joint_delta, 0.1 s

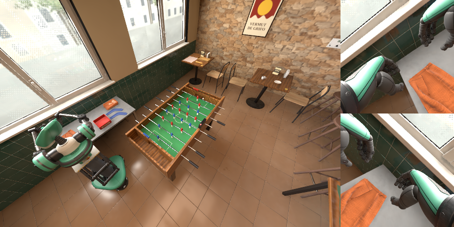R joints 90 16 -70 52 67 -61 21, 715 -59 219, -1 12 -99, 97 26 2, 34, tips 14 23 124, 21 71 125, 4 71 125, -12 72 122, -27 74 109. L joints 71 10 -31 62 33 -78 17, 703 97 214, -1 -13 -99, -99 15 -1, 34, tips 15 -22 124, 21 -72 126, 4 -71 125, -13 -72 121, -28 -74 109. Torso joints 248. Base. Camera -1197 -211 1436, 42 -52 -74, -81 -58 -6

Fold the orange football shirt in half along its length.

R479497559514452476496501t500500500i500501500m500500500l500500500 L495492522513480489493501t500500500i500500500m500500500l500499500 T486 B500500500
